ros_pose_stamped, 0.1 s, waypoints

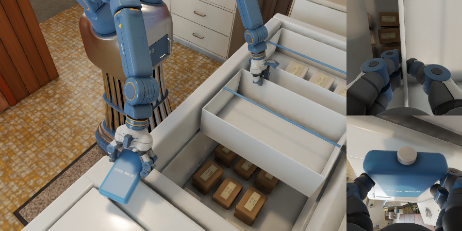R 556 -544 1006, 13 -48 -87, 97 26 0, 84, tips 0 -53 116, 16 53 117, -15 53 117. L 631 193 835, 34 0 -94, 0 -100 0, 0, tips 0 12 116, 15 -10 120, -15 -10 119. Camera 929 -812 1730, -40 51 -76, 78 62 0
right_pose: {position: {x: 0.5561, y: -0.5435, z: 1.0065}, orientation: {x: 0.589, y: 0.767, z: -0.154, w: 0.204}}
right_gripper: {position: 0.0837}
right_thumb: {thumb_x: 0.0000, thumb_y: -0.0533, thumb_z: 0.1158}
right_index: {index_x: 0.0162, index_y: 0.0529, index_z: 0.1173}
right_middle: {middle_x: -0.0148, middle_y: 0.0531, middle_z: 0.1172}
left_pose: {position: {x: 0.6306, y: 0.1934, z: 0.8345}, orientation: {x: 0.985, y: -0.001, z: 0.173, w: 0.002}}
left_gripper: {position: 0.0000}
left_thumb: {thumb_x: 0.0000, thumb_y: 0.0119, thumb_z: 0.1158}
left_index: {index_x: 0.0152, index_y: -0.0097, index_z: 0.1195}
left_middle: {middle_x: -0.0152, middle_y: -0.0096, middle_z: 0.1195}

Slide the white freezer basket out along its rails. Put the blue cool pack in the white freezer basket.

right_pose: {position: {x: 0.5590, y: -0.5207, z: 1.0099}, orientation: {x: 0.558, y: 0.788, z: -0.151, w: 0.210}}
right_gripper: {position: 0.0696}
right_thumb: {thumb_x: 0.0000, thumb_y: -0.0321, thumb_z: 0.1139}
right_index: {index_x: 0.0151, index_y: 0.0352, index_z: 0.1164}
right_middle: {middle_x: -0.0148, middle_y: 0.0351, middle_z: 0.1162}
left_pose: {position: {x: 0.6298, y: 0.2041, z: 0.8365}, orientation: {x: 0.985, y: -0.001, z: 0.174, w: 0.000}}
left_thumb: {thumb_x: 0.0000, thumb_y: -0.0052, thumb_z: 0.1028}
left_index: {index_x: 0.0152, index_y: 0.0052, index_z: 0.1100}
left_middle: {middle_x: -0.0152, middle_y: 0.0052, middle_z: 0.1100}
